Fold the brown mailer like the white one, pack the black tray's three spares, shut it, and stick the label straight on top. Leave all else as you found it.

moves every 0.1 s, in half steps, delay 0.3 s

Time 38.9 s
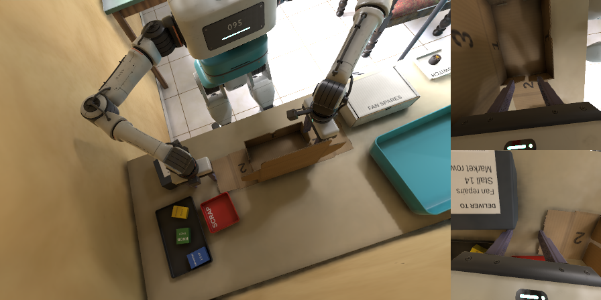C568 R446712295505600501596494528068e382638335 L544696324500600499472501596063e579606387

R531466506517500446500e466508528
R537464507514500450500
R541466508513500456500
R545464509510500467500
R549462510507500475500
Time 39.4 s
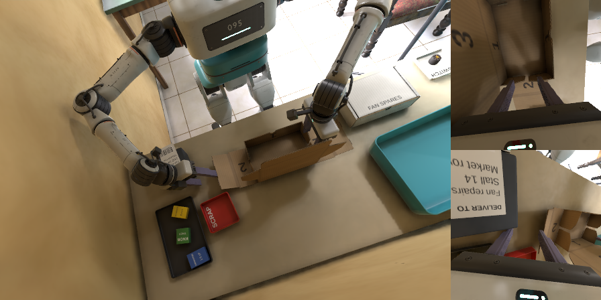C568 R452704296548586515583449524069e372640343 L544696324500600499472501596063e579607387

R559466513507500473500
R568472517510500469500
R575478521509500473500
R577484521506500481500
R576490519504500491500
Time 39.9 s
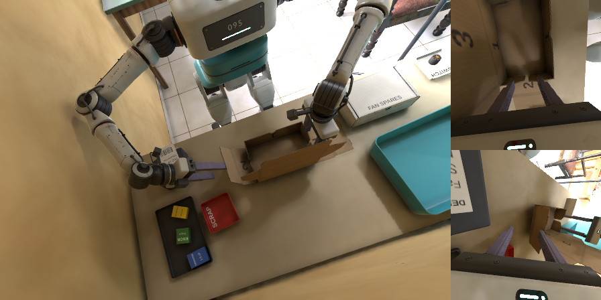C568 R465694300572566521563425519069e370643344 L544696324500600499472501596063e579607387

R572500518e527500479
R566510517e529496477
R558518515500500502500
R547520511498500510500
R537520507495500517500
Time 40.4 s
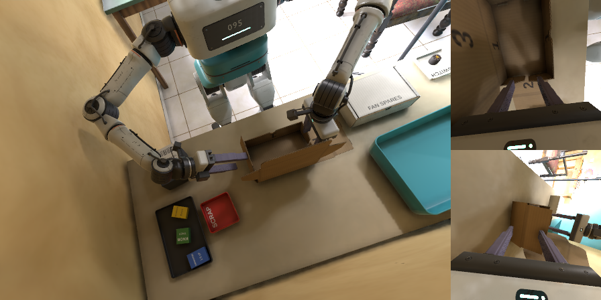C568 R485690306580556523553417516069e375646340 L544696324500600499472501596063e579606387

R524514503
hold
R503504496500500502500
hold
hold
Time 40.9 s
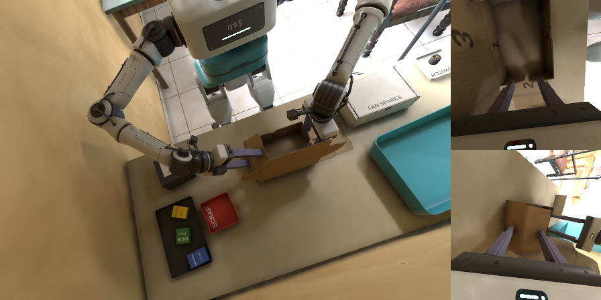C568 R495694309575562522560422518069e382645335 L544696324500600499472501596063e579606387

R504512499497500516479
R504518499492500531500
R502520498490500539500
R499522496490500539500
R502520498488498538500
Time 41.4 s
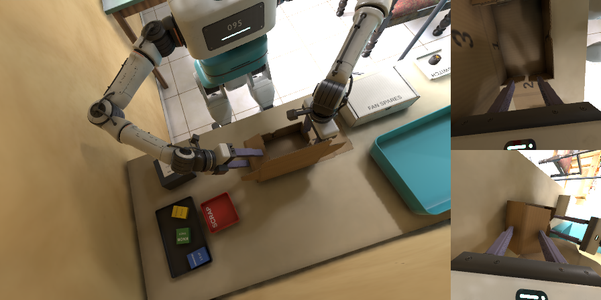C568 R495694309570569520566427520068e383644334 L544696324500600499472501596063e579607387

R502518498489500537500
R505520497491500537500e563458482
R505522497491500537500
R505526497488500538500
R502530498488500538500
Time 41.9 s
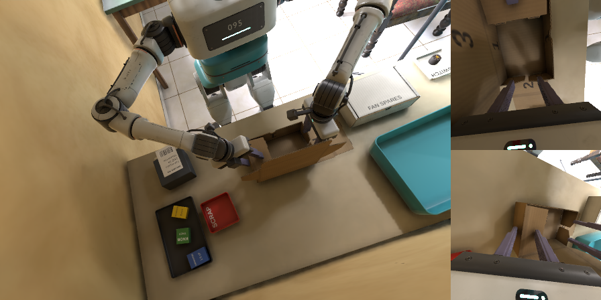C568 R495698309541590512586457526048e396633328 L544696324500600499472501596063e579607387

R501532496489500537500
R497534495489500535460
R493526495493500523500
R489518494498500510500
R485512493
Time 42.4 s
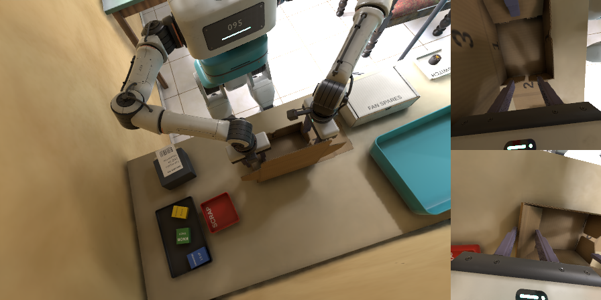C568 R496705309508600502596492528048e417625325 L544696324500600499472501596063e579607387

R485504493
R489502494
R493504495
hold
R501508496499498504497
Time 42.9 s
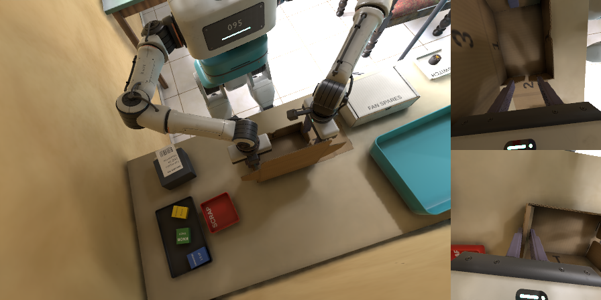C568 R492707308502600500596498528015e420625325 L544696323500600499472501596063e579607387

R501516496
R500526498
R501534496500500500500
R500540498
R500540498
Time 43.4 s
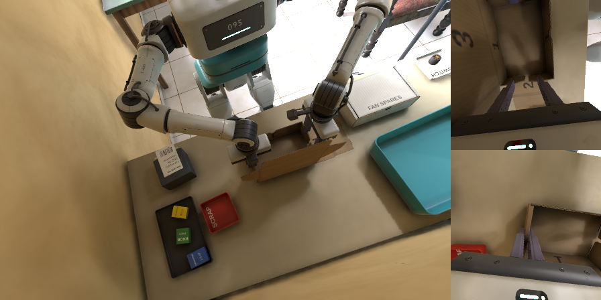C568 R492707308500600500596500528010e420625325 L544696323500600498472501596063e579607387

R500538498504498501512
R500530500
R500522500
R500514500
R502490498
